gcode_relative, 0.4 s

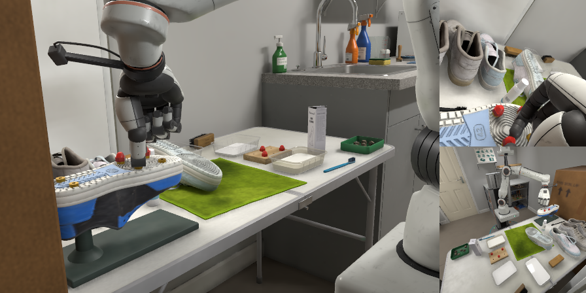R 497 321 857, 4 -2 -100, 74 -67 4, 3, tips 25 49 155, 26 81 156, 9 64 90, -14 61 80, -31 59 72. Base. Camera -112 767 1072, 66 -71 -24, -74 -67 -3

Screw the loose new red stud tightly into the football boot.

G91 G1 X-2.5 Y1.8 Z0.0 A0.3 B-0.2 C-37.9 S0.0
